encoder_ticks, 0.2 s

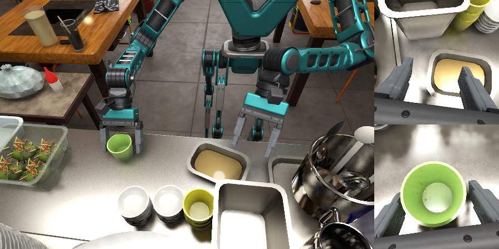R joints 21 39 -9 88 -142 65 3, 572 -392 27, 63 3 -78, 5 -100 0, 94. L joints 61 10 -62 82 -148 75 40, 600 -25 125, 60 -22 -77, -34 -94 0, 70. Torso joints 186. Camera 934 -116 591, -64 -12 -76, -13 99 -5
2281,2487,1950,3046,436,2782,2082,94,2743,2162,1343,2984,363,2899,2508,70,186

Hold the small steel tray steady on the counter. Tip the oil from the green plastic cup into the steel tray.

2267,2500,1960,3078,443,2799,2094,94,2743,2162,1343,2984,362,2899,2508,70,186
